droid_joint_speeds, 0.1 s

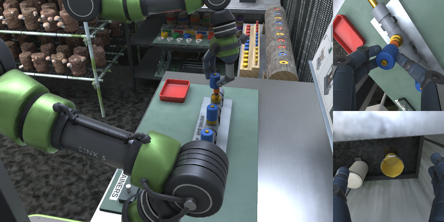R joints 5 44 32 -3 -116 -5, 625 -270 88, 0 0 -100, 100 0 0, 126, tips 0 -75 146, 12 74 147, -12 74 147. L joints 5 35 63 18 -81 129, 680 265 155, -18 20 -96, 67 -69 -27, 22, tips 0 20 145, 12 -19 147, -12 -19 146. Torso joints 829. Base. Camera 728 -549 617, -20 79 -58, 98 21 -4

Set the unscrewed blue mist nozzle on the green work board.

[0.00, 0.00, 0.00, 0.00, 0.00, 0.00, 0.00, 0.000, 0.000, 0.000, 0.000, 0.000, 0.000, 0.000, 0.000, 0.000, -0.21, -0.52, 0.85, -0.07, -0.26, 0.30, 0.94, 0.000, 0.000, 0.000, 0.000, 0.000, 0.000, 0.000, 0.000, 0.000, 0.000, 0.000, 0.000, 0.00]
